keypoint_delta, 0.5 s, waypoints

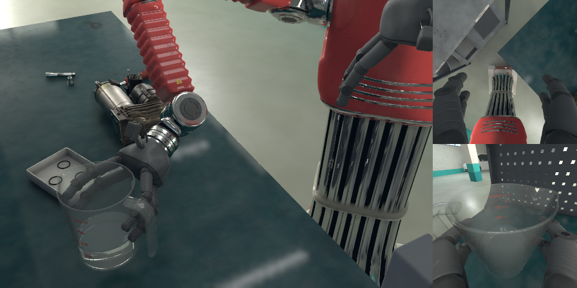R -183 551 561, -53 31 -79, -83 1 56, 113, tips 18 -63 147, 18 67 147, -18 61 147, -18 -60 147. L 253 332 561, 0 100 0, -96 0 29, 126, tips 18 74 147, 18 -74 147, -18 -74 147, -18 74 147. Camera 685, 0 59 81, 100 0 0

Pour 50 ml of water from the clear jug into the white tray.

R482499548452476510510531523t500526502i500455501m500456498r500542499 L500500501500499499500499499
